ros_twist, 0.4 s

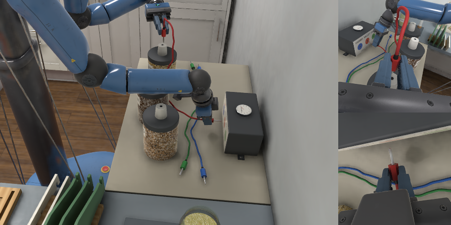R 581 -43 905, 20 29 -94, 7 -96 -28, 17. L 376 202 1105, 37 -88 -29, -92 -39 0, 17. Base. Camera 552 -933 1728, -9 73 -67, 99 15 3

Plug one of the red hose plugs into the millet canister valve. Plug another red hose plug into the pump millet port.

right_twist: {linear: {x: 0.032, y: -0.005, z: -0.003}, angular: {x: -0.02, y: -0.01, z: -0.01}}
right_gripper: {position: 0.000}
left_twist: {linear: {x: -0.007, y: -0.003, z: -0.035}, angular: {x: -0.02, y: 0.01, z: 0.00}}
left_gripper: {position: 0.000}
cmd_vel: {linear: {x: 0.000, y: 0.000}, angular: {z: 0.000}}
